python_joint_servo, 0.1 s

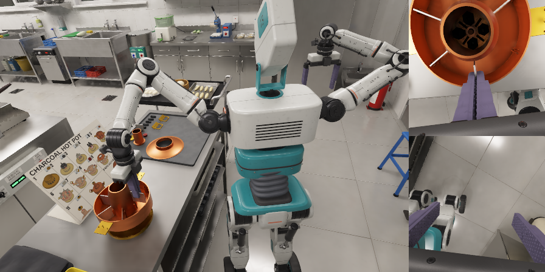R joints -16 115 54 118 -50 106 -131, 300 -309 329, 0 0 -100, 0 -100 0, 128. L joints 153 43 50 115 56 64 -94, -127 546 171, 0 0 -100, 95 -31 0, 2. Torso joints 378. Base. Camera -785 272 859, 82 0 -57, -6 -99 -8
right.servo_j([-0.286, 2.011, 0.944, 2.055, -0.877, 1.858, -2.281])
right.gripper.move(0.128)
left.servo_j([2.666, 0.755, 0.873, 2.012, 0.970, 1.121, -1.646])
left.gripper.move(0.002)
torso.move(0.378)
base.move(0.000, 0.000, 0.000)

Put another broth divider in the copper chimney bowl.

left.servo_j([2.670, 0.761, 0.882, 2.016, 0.979, 1.106, -1.651])
left.gripper.move(0.000)
